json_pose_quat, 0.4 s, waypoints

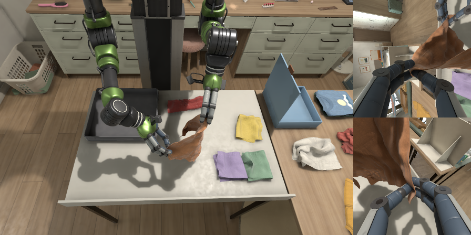R 518 35 178, 62 63 -47, 79 -46 41, 0, tips 0 -6 146, 12 5 147, -12 6 148. L 481 159 335, 84 -20 -50, -48 12 -87, 0, tips 0 5 145, 12 -4 146, -12 -4 147. Base. Camera 828 35 868, -55 5 -83, 4 100 3
{"right": {"position": [0.518, 0.035, 0.178], "rotation": [0.079, -0.689, -0.512, -0.506], "gripper": 0.000, "thumb": [0.000, -0.006, 0.146], "index": [0.012, 0.005, 0.147], "middle": [-0.012, 0.006, 0.148]}, "left": {"position": [0.481, 0.159, 0.335], "rotation": [0.311, -0.535, 0.681, -0.392], "gripper": 0.000, "thumb": [0.000, 0.005, 0.145], "index": [0.012, -0.004, 0.146], "middle": [-0.012, -0.004, 0.147]}, "base": [0.000, 0.000, 0.000]}

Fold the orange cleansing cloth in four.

{"right": {"position": [0.498, 0.020, 0.203], "rotation": [-0.041, -0.678, -0.541, -0.496], "thumb": [0.000, 0.012, 0.137], "index": [0.012, -0.009, 0.141], "middle": [-0.012, -0.009, 0.141]}, "left": {"position": [0.469, 0.173, 0.331], "rotation": [0.319, -0.554, 0.665, -0.387], "gripper": 0.001, "thumb": [0.000, -0.010, 0.137], "index": [0.012, 0.008, 0.140], "middle": [-0.012, 0.008, 0.140]}}
